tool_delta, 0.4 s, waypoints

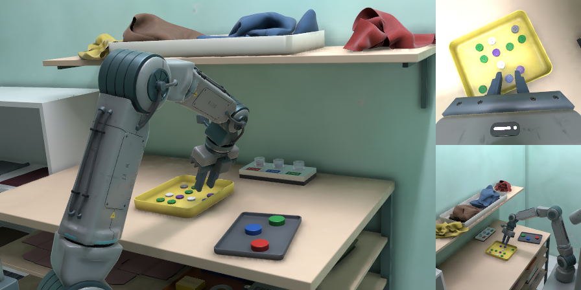R -58 402 1228, -32 86 39, 78 1 63, 28. Base. Camera 451, -2 24 97, 100 6 0

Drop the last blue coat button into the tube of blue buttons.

R487500523500500500500 B500500500
